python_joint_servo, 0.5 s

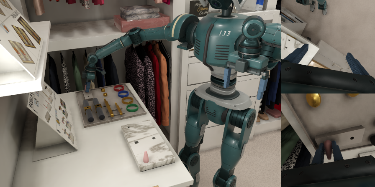R joints 47 76 -69 53 97 -50 -6, 422 -685 40, 28 -10 -96, 35 94 0, 22. L joints 117 71 -90 131 -66 103 -117, 308 267 335, 0 0 -100, 0 100 0, 110. Torso joints 507. Base. Camera 1034 617 710, -56 -69 -46, -77 64 -4
right.servo_j([0.820, 1.324, -1.213, 0.926, 1.700, -0.871, -0.108])
right.gripper.move(0.022)
left.servo_j([2.036, 1.237, -1.565, 2.278, -1.159, 1.803, -2.051])
left.gripper.move(0.110)
torso.move(0.507)
base.move(0.000, 0.000, 0.000)

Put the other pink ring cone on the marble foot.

right.servo_j([0.861, 1.384, -1.191, 1.006, 1.662, -0.935, -0.063])
right.gripper.move(0.000)
left.servo_j([2.036, 1.238, -1.565, 2.278, -1.159, 1.803, -2.051])
